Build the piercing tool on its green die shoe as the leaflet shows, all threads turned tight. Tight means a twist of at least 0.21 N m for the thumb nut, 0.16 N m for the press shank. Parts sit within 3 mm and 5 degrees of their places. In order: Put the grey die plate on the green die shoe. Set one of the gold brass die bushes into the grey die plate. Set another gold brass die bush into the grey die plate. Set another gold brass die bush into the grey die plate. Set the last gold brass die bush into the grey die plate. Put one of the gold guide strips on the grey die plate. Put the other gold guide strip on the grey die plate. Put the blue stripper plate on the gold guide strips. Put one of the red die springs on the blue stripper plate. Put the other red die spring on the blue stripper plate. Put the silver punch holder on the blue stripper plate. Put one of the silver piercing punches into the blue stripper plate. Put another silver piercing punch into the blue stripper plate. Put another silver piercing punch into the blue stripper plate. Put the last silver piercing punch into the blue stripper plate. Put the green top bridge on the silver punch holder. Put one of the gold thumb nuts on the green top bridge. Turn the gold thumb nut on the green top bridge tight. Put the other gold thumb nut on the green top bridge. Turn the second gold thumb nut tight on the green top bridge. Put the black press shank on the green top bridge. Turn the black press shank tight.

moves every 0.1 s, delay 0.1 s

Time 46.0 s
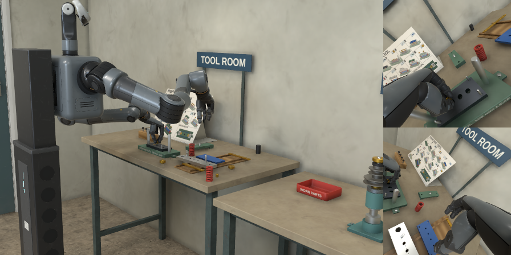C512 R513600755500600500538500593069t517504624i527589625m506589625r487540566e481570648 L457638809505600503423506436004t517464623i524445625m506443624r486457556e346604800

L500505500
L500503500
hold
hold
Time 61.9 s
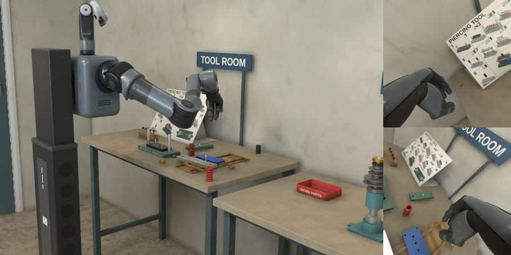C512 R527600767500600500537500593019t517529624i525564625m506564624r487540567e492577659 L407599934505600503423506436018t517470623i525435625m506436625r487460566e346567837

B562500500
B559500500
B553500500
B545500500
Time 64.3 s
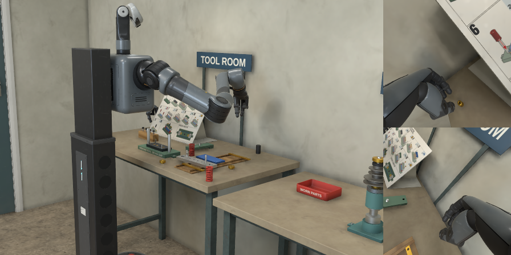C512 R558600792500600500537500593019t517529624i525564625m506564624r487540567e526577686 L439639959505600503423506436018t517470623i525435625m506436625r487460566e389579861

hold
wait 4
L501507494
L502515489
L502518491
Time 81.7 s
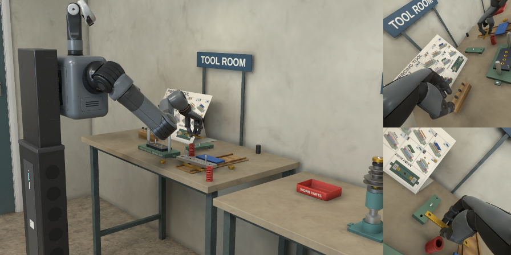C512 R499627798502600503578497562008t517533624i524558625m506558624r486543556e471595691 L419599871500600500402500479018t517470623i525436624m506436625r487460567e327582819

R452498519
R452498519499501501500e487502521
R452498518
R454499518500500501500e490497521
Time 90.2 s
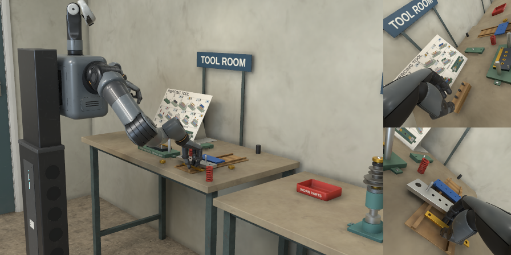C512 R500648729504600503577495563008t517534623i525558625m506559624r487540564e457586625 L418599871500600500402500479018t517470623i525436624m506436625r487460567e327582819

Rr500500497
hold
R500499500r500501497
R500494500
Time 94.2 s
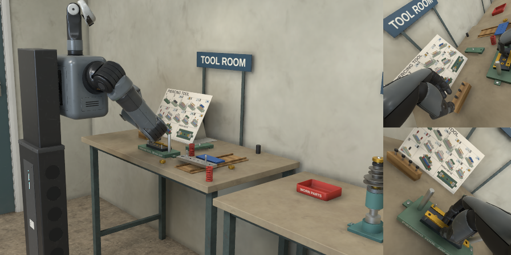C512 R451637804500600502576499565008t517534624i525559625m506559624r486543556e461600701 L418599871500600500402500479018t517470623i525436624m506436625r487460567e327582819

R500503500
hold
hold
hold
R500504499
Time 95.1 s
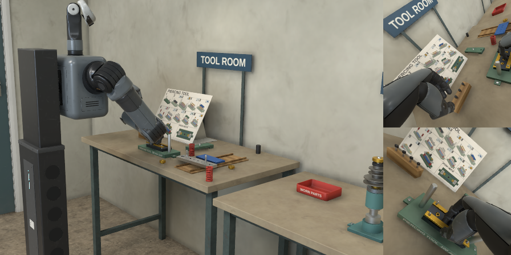C512 R451640804500600502576499565009t517534624i525559625m506559624r486543556e460601700 L418599871500600500402500479018t517470623i525436624m506436625r487460567e327582819

Rt500499500i500502500m500502500
Rt500498500i500502500m500503500
Rt500496500i501506500m500505500r500499502
Rr500499505
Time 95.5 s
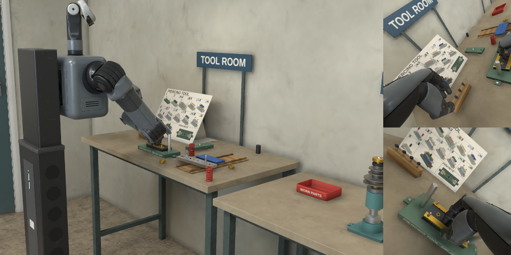C512 R451640804500600502576498565013t517532624i525561625m506561624r486543556e460601700 L418599871500600500402500479018t517470623i525436624m506436625r487460567e327582819

Ri500503499m500502500r500499505
R500497499r500499505
R500486499r500499505
R503473498t500498500i500502500m500502500r500499505e508493502
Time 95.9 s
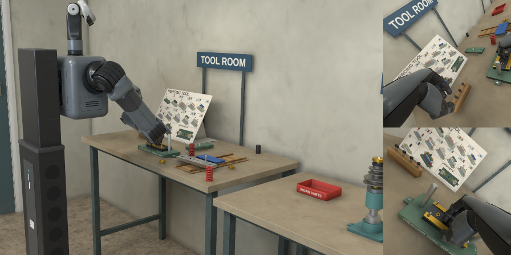C512 R451640804500600502576498565020t517529624i525565625m506565624r487541562e460601700 L418599871500600500402500479018t517470623i525436624m506436625r487460567e327582819

R511463493t500492499i501507500m500508500
R521460487t500487499i501512500m500513500
R533471479t500483500i502516500m500516500
R542485473t500482500i502518500m500517500
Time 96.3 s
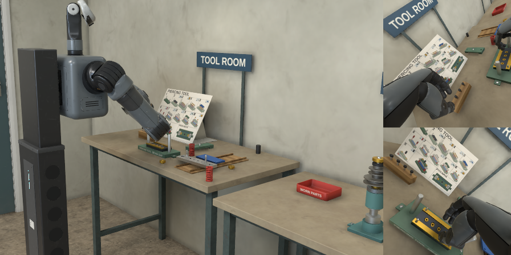C512 R456626801500600502576498565033t517522623i526571625m506572624r487540567e465598699 L418599871500600500402500479018t517470623i525436624m506436625r487460567e327582819

R547495470500500499500t500487500m500513500e519494464
R547499470t500492500e517492463
R547501470e513493464
R546501470i500501500e511492465
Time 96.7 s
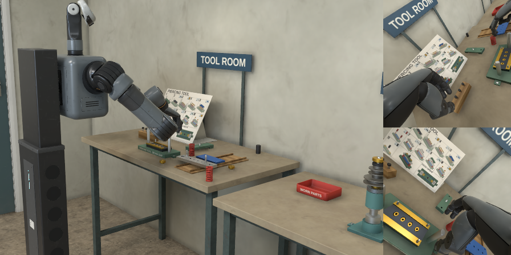C512 R476622789501600502576498565068t517505623i527589625m506589624r487540567e473595684 L419599871500600500402500479018t517470623i525436624m506436625r487460567e327582819

R546500470499501500500
R547500470
R547501470
R547501470500500499500
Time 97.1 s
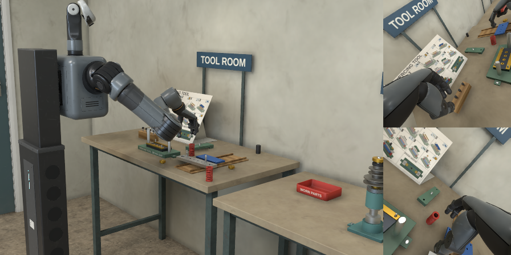C512 R496622776501600502576498565070t517503624i527590625m506590624r487540567e477591669 L418599871500600500402500479018t517470623i525436624m506436625r487460567e327582819

R547503471e505486474
R545506472e504486477
R538519476
R528532482
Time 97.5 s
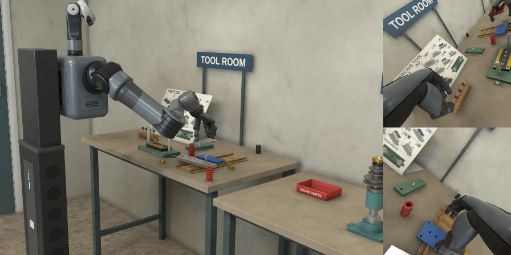C512 R517624763501600501576498565070t517503624i527590625m506590624r487540567e479586658 L418599871500600500402500479018t517470623i525436624m506436625r487460567e327582819

R515532490 L500500500
R505524497500501499500
R500514500
R499506500
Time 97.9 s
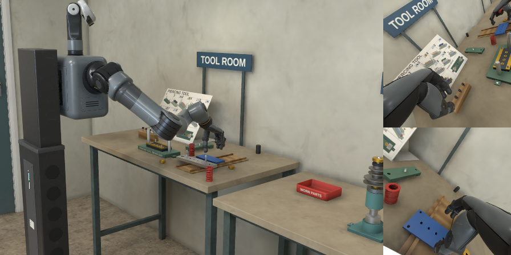C512 R525637758502600501577498564070t517503624i527590625m506590624r487540567e476588655 L419599871500600500402500479018t517470623i525436624m506436625r487460567e327582819

hold
hold
hold
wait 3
R498509501500499500500
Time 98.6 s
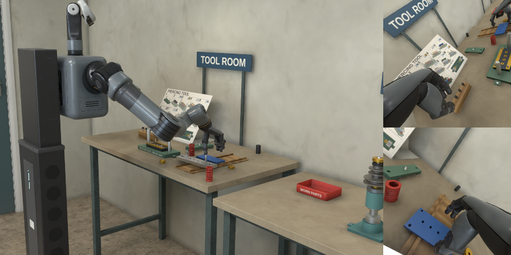C512 R525638758502600501577497564070t517503624i527590625m506590624r487540567e476589656 L419599871500600500402500479018t517470623i525436624m506436625r487460567e327582819

R495518502
R496521502
R498518501t500503500i500497500m500497500
R499511500500500500500t500505500i499495500m500495500
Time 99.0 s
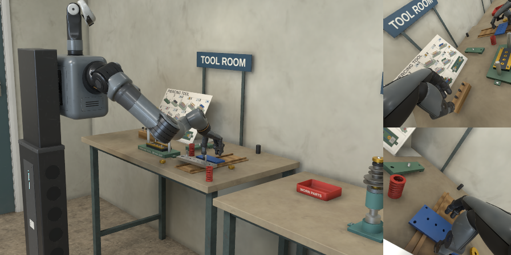C512 R523644759502600501576498565070t517503624i527590625m506590624r487540567e474591656 L419599871500600500402500479018t517470623i525436624m506436625r487460567e327582819

R500506500t500505500i499495500m500495500
R500503500t500505500i499495500m500495500
Rt500504500i499495500m500495500
Rt500499500i500495500m500495500
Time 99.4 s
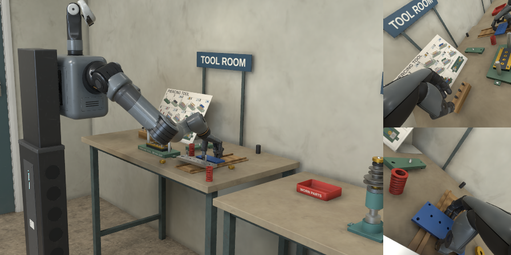C512 R523648759502600501576498565060t517508624i527584625m506585624r487540567e473592657 L419599871500600500402500479018t517470623i525436624m506436625r487460567e327582819

R500500500i500499500m500499500
Rt501515499i500494500m500494499r500500499
Rt502532495i499487498m500488497r500500497
Rt503543490i498480497m500482495
Rm500481495r500500497
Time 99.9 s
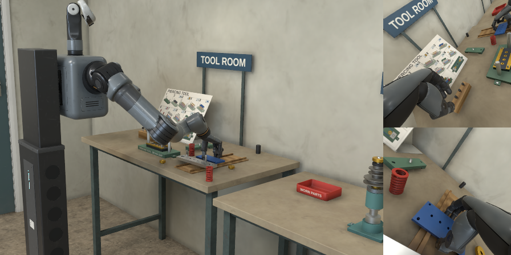C512 R523648759502600501576498565055t517511623i527581625m506582624r487541565e473592657 L418599871500600500402500479018t517470623i525436624m506436625r487460567e327582819

Rt504542489i498478496m500479494r500500497
Rr500500497
Rr500500497
hold
Rr500501497
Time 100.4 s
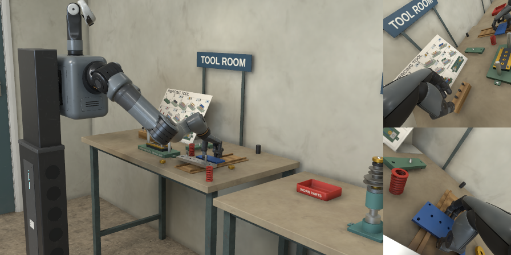C512 R523648759502600501576498565054t516511624i527581625m506581624r487541560e473592657 L419599871500600500402500479018t517470623i525436624m506436625r487460567e327582819

hold
R500497500
R500493500t505541489r500501498
R500483500
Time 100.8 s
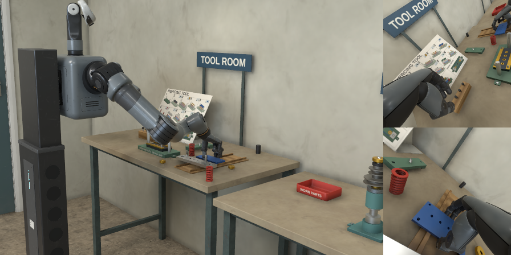C512 R523648759502600501576498565054t516511624i527581625m506581624r487542558e473592657 L419599871500600500402500479018t517470623i525436624m506436625r487460567e327582819

R499471501e508489496
R496457503
R491450505
R484450511
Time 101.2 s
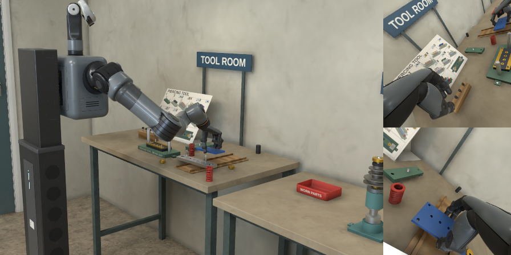C512 R522634760502600501576498565054t516511624i527581625m506581624r486542556e476588656 L419599871500600500402500479018t517470623i525436624m506436625r487460567e327582819

R478455516
R470465522t506542489r500501500
R464474526e505501524
R459484529e503504528
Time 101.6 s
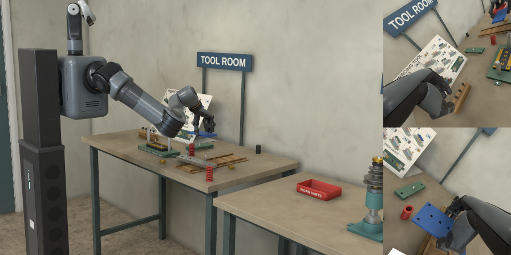C512 R511617767502600501576498565054t516511624i527581625m506581624r486543556e479586660 L419599871500600500402500479018t517470623i525436624m506436625r487460567e327582819

R458492530500501501500e499507531
R457498530e496509533
R458500530e494508533
R458501531e492508534
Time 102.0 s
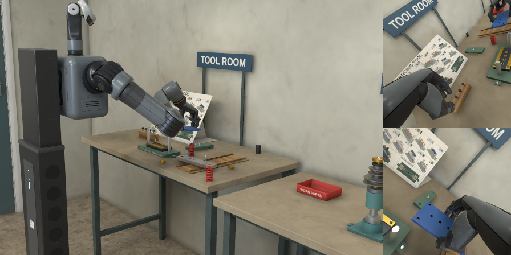C512 R493615780501600501577498564054t517511624i527581625m506581624r486543556e479589674 L419599871500600500402500479018t517470623i525436624m506436625r487460567e327582819

R457501531e491506536
R457501530e489505536
R458502530e487504536
R459508529501501501500e485504533
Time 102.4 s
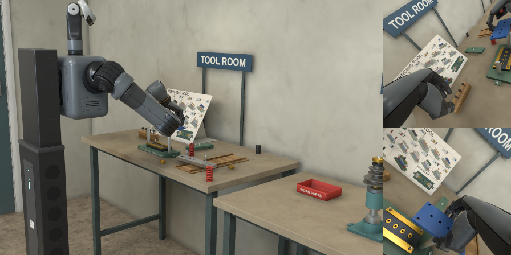C512 R474616794502600501577498564054t517511624i527581625m506581624r486543556e475592689 L419599871500600500402500479018t517470623i525436624m506436625r487460567e327582819

R462516526
R471527520
R481535513
R491531506
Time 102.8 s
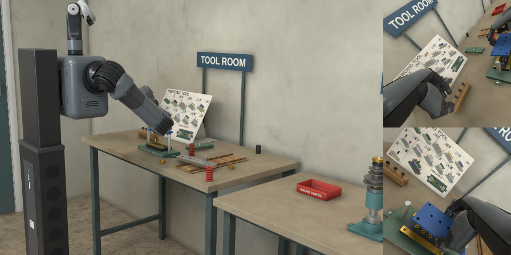C512 R460626804501600501577498563054t517511624i527581625m506581624r486543556e468594702 L418599871500600500402500479018t517470623i525436624m506436625r487460567e327582819

R498521501
R500510499
R500504499
R500500499
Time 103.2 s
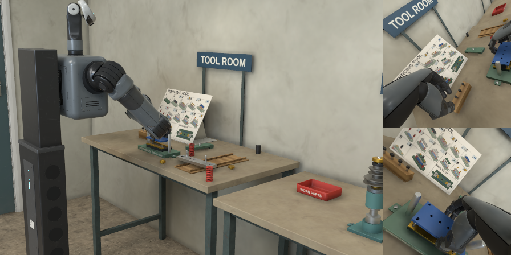C512 R458634805501600502577498563054t517511624i527581625m506581624r486543556e465597702 L419599871500600500402500479018t517470623i525436624m506436625r487460567e327582819

hold
hold
hold
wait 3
R500502499501499500500
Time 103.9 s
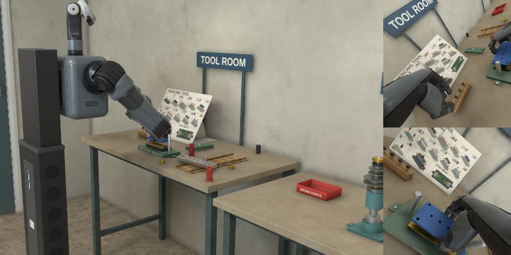C512 R458634805501600502577498563054t517511624i527581625m506581624r486543556e465597701 L419599871500600500402500479018t517470623i525436624m506436625r487460567e327582819

R500506498502498501500
R500507498e503500496
R500505500
R500502500
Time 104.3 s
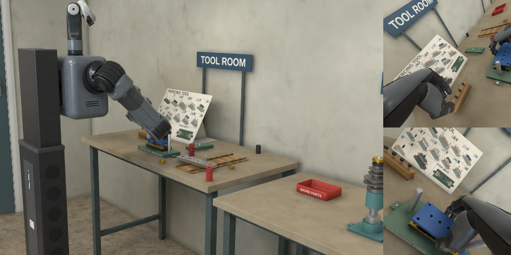C512 R458637805500600503576498565054t517511624i527581625m506581624r486543556e465597700 L419599871500600500402500479018t517470623i525436624m506436625r487460567e327582819

hold
hold
hold
R500502500
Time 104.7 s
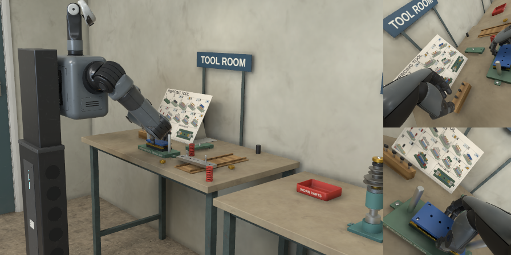C512 R458638805500600503576498565054t517511624i527581625m506581624r486543556e465597700 L419599871500600500402500479018t517470623i525436624m506436625r487460567e327582819

R500507500t503532493i499483498m500485497
R500506499t501511499i500494499m500495499
R500502499t500499500i500501500m500501500
Rt500499500i500501500m500501500
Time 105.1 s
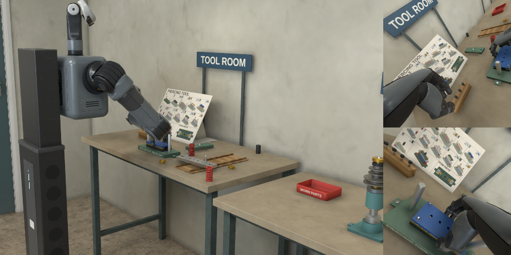C512 R458641805500600503576498565055t517510624i527581625m506581624r486543556e465598699 L419599871500600500402500479018t517470623i525436624m506436625r487460567e327582819

Rt500499500i500502500m500502500
Rt500499500i500502500m500502500
Rt500495500i501505500m500505500r500499502
Rt500493499i501508500m500508500r500499505
Rt500496500i500505500m500505500r500499505
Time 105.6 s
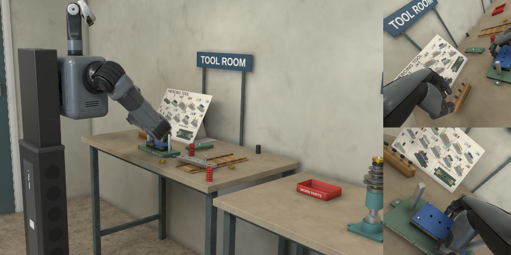C512 R458640805500600503576498565062t517507624i527585625m506585624r486543557e465598699 L419599871500600500402500479018t517470623i525436624m506436625r487460567e327582819

R500499500t500499500i500501500m500501500r500499505
R500490500t500501500m500499500r500499505
R500478500t500503500i500498500m500498500r500498505
R503466498t500508500i499493500m500493500
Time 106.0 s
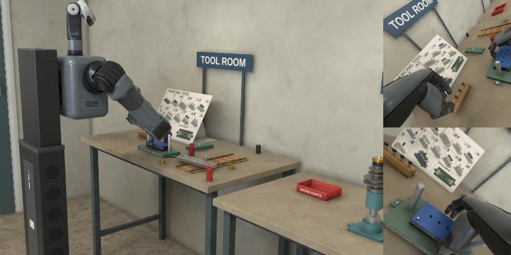C512 R458639805500600503576498565070t517503623i527589625m506589624r487541563e465598700 L419599871500600500402500479018t517470623i525436624m506436625r487460567e327582819

R508458496t500513500i499488500m500488500e511489503
R518459493t500512500i499488500m500488500e515487499
R528464490499500500500t500504500i500499500m500499500
R536474486t501515498i500493499m500493498r500501498
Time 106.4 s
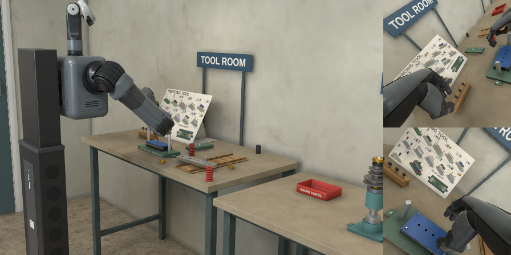C512 R462623803500600504576498565048t517514624i526579625m506579625r487540567e469594700 L418599871500600500402500479018t517470623i525436624m506436625r487460567e327582819

R541483483499501500500t500501500i500498500m500498500r500501500
R545492482498501500500t500503500i500497500m500497500
R546497482t499496501m500500501r500500501
R545504482499501499500e511492478
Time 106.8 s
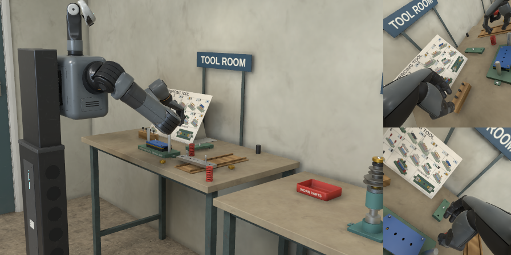C512 R480615797500600502577499564039t517520623i526575625m506575624r487541566e475590693 L419599871500600500402500479018t517470623i525436624m506436625r487460567e327582819

R543510483t500499500
R534521487
R523531491499500500500
R512529495
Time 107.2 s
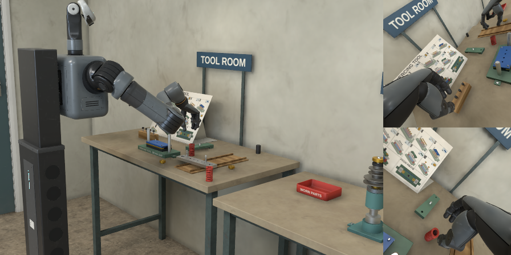C512 R498620790500600501577500564040t517519624i526575625m506575624r487541567e479588684 L419599871500600500402500479018t517470623i525436624m506436625r487460567e327582819

R504521498
R500512500
R500505500
hold
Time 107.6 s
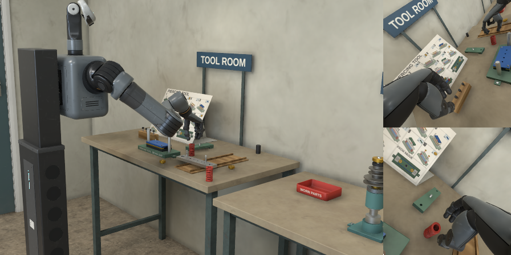C512 R501629788500600500577500564040t517519623i526575625m506575624r487541567e477590682 L419599871500600500402500479018t517470623i525436624m506436625r487460567e327582819

hold
hold
R498507504
R496515507
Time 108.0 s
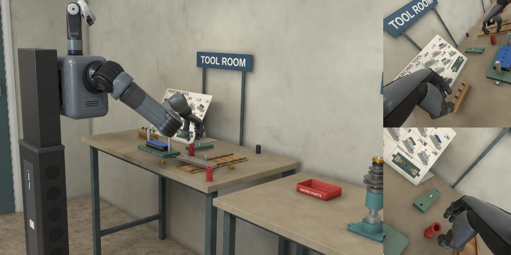C512 R501630789500600500577500563040t517519623i526575625m506575624r487541567e477591682 L419599871500600500402500479018t517470623i525436624m506436625r487460567e327582819

R497518506
R498518503t500503500i500497500m500497500
R499517501t500508500i499492500m500492500
R500514500t500509500i499491500m500491500
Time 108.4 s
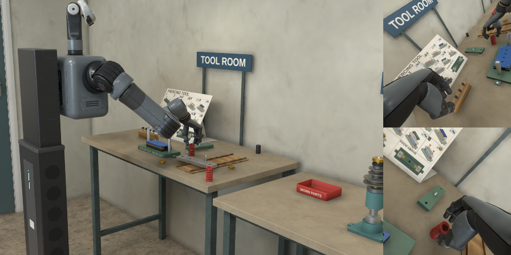C512 R500638791500600500577500564038t517520623i526574625m506574625r487541567e475593684 L419599871500600500402500479018t517470623i525436624m506436625r487460567e327582819

R500509500t501509498i500496499m500496499r500500499e501500499
R500505500t502521494i499491498m500491497r500500497
R501502500t504532487i499485495m500487494
Rt504533486i499482494m500485493r500500497
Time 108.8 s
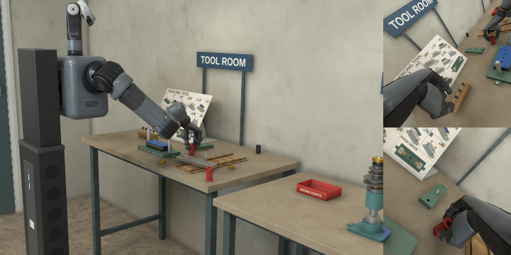C512 R500641791500600500577500564021t517529622i525568624m506566624r487541565e475593684 L418599871500600500402500479018t517470623i525436624m506436625r487460567e327582819

R500502499t504533486i498480493m500483493r500500497
Ri498479493
R500501500r500500497
Rr500500497
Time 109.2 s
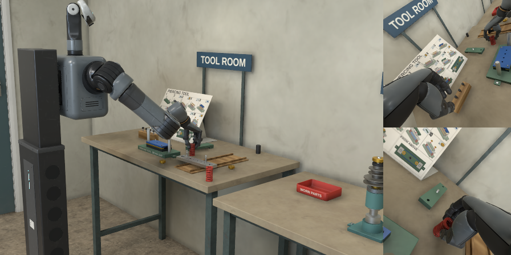C512 R500641791501600500577500564020t516530622i525566624m506565623r487541561e475593684 L418599871500600500402500479018t517470623i525436624m506436625r487460567e327582819

hold
Rt505534485i499482494r500501497
hold
hold
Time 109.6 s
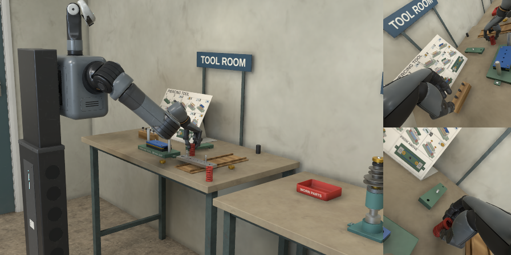C512 R500641791500600500577500563020t516530623i525566624m506565623r487541558e475593684 L418599871500600500402500479018t517470623i525436624m506436625r487460567e327582819

R500499500r500501499
R500495500
R500485500t504531487i499483494m500486494r500501499
R500474500t503524492i499487496m500490496
R498462500t503522492
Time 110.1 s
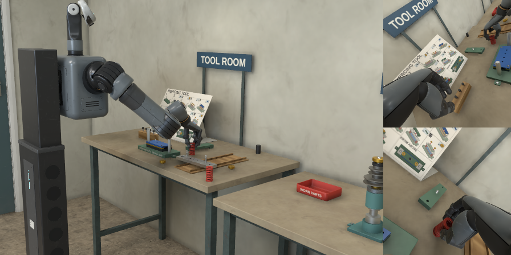C512 R500639791500600500577500563020t516530623i525566624m506565623r486543556e475593684 L419599871500600500402500479018t517470623i525436624m506436625r487460567e327582819

R496455500t504526491i499486496m500489496
R488454499t504529488i499484495m500487495
R477459498t505533486i499482494m500485494e506492504
R466468498m500485493e502496505
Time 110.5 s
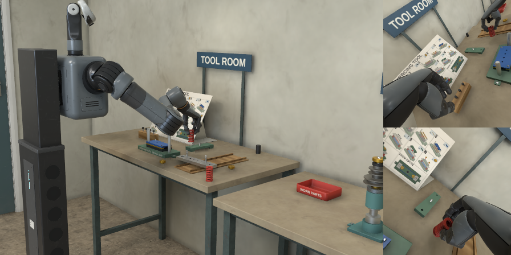C512 R498621791500600500577500564020t517530623i525567624m506565624r486543556e478589685 L419599871500600500402500479018t517470623i525436624m506436625r487460567e327582819

R458478497e497501507
R454486497e494505508
R456491498500499500500e493506509
R470498499t505531487m500486494
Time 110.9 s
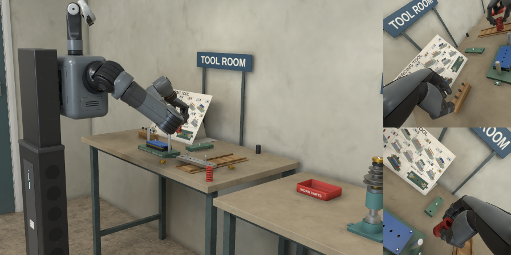C512 R481610789501600500577499564020t517530623i525567624m506565624r486543556e477589688 L419599871500600500402500479018t517470623i525436624m506436625r487460567e327582819

R485505499
R494506499
hold
R499500500t504530487i499483494
